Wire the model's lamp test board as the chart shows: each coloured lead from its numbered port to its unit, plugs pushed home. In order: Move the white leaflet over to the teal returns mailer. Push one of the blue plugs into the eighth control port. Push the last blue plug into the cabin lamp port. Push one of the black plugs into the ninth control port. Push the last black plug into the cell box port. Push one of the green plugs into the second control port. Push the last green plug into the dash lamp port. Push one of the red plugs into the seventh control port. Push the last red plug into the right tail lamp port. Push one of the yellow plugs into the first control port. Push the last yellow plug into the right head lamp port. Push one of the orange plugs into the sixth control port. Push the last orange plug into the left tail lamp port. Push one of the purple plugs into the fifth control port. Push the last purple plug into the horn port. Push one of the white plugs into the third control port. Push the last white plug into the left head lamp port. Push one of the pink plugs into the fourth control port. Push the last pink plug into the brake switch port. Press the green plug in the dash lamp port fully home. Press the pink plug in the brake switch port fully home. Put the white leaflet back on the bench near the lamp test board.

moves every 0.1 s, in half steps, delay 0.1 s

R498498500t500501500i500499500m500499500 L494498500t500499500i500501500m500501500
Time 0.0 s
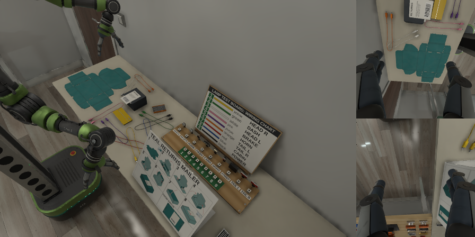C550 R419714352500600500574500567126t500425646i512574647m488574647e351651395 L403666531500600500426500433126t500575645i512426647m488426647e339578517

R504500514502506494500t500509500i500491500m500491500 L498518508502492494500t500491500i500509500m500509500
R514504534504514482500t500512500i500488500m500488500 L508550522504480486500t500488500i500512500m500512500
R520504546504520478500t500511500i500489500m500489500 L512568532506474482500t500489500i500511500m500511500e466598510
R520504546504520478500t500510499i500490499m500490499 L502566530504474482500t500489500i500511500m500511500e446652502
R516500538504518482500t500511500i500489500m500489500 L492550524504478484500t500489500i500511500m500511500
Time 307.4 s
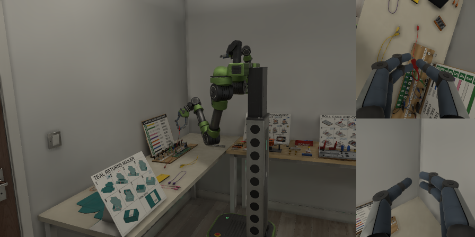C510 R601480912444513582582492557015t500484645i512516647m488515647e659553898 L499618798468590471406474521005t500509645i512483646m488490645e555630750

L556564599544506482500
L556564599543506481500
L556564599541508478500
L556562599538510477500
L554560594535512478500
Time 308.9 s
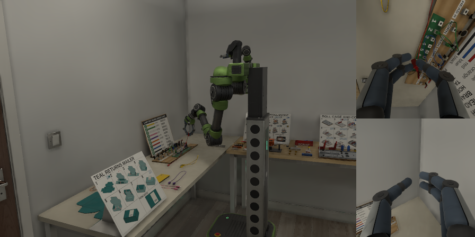C510 R601480912444513582582492557015t500484645i512516647m488515647e658553898 L516638831489598514403486520005t500509645i512483646m488490645e559631749

hold
hold
L501498498 B496498495
B485493480
B470488462
B457483446
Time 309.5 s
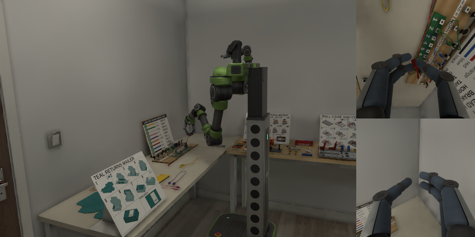C510 R605480912446514583583491556015t500484645i512516647m488515647e664553897 L518639833490598514403487522005t500509645i512483646m488490645e561631750

B450481438
B450480437
B457483445
B469487459
B484494478
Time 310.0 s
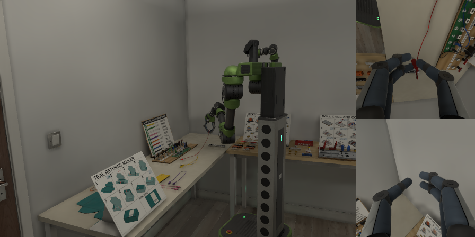C510 R667480907463513592592493538015t500484645i512516647m488515647e716553880 L564637847491598516410485541005t500509645i512483646m488490645e586631757

hold
hold
hold
hold
hold
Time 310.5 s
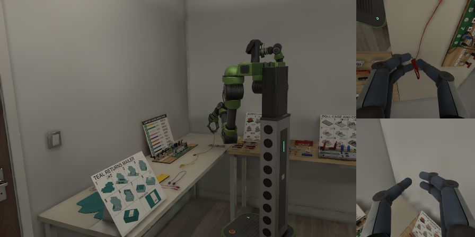C510 R671480905467513593594492534015t500484645i512516647m488515647e724553876 L568638848493598516411486545005t500509645i512483646m488490645e590631758

hold
hold
hold
hold
hold
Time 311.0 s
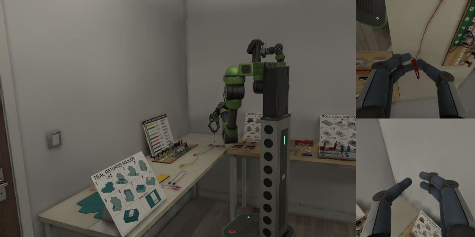C510 R673480904467513593594492534015t500484645i512516647m488515647e725553876 L570638848492598516412486545005t500509645i512483646m488490645e590631758

hold
hold
hold
L461506501505486504500
L422516505508472506500
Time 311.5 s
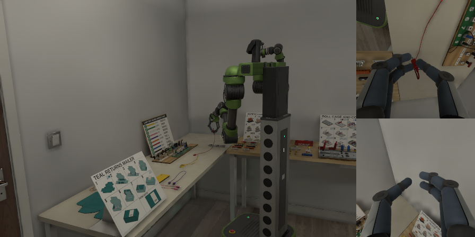C510 R673480904467513593594492534015t500484645i512516647m488515647e725553876 L570638848492598516412486545005t500509645i512483646m488490645e590631758

L391528513511458509500
L383536521511454509500
L381542531513452510500
L383544538513452510500
L381542542514452512500
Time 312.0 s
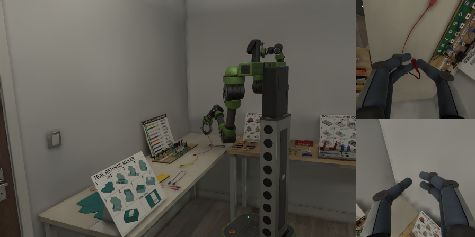C510 R673480904467513593594492534015t500484645i512516647m488515647e725553876 L551643852484597519404480521005t500509645i512483646m488490645e586630760

L381538542514454512500
L381532537516454513500
L380526533516454513500
L384522524516454513500
L391522513514454512500
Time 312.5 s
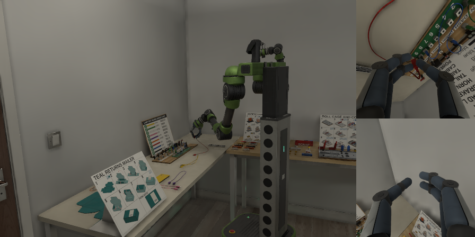C510 R673480905467513593594492534015t500484645i512516647m488515647e725553876 L527651860470593521405472488005t500509645i512483646m488490645e580625768

L404528501516454513500
L416536493514456512500
L443554492511468509500
L468568493
L490570494503492503500
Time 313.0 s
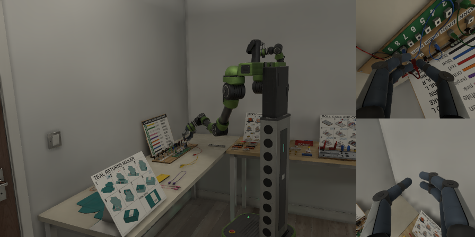C510 R673480905467513593594492534015t500484645i512516647m488515647e725553876 L508657861457588518415467458005t500509645i512483646m488490645e573619776

L500560496
L502538496
hold
hold
hold
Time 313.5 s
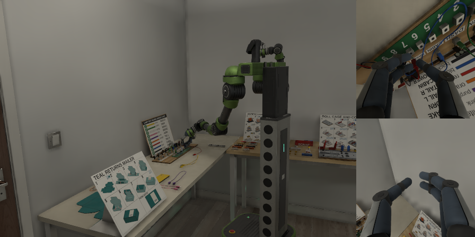C510 R673480905467513593594492534015t500484645i512516647m488515647e725553876 L507668861455587518417467455005t500509645i512483646m488490645e573619776

hold
hold
hold
hold
L499502497
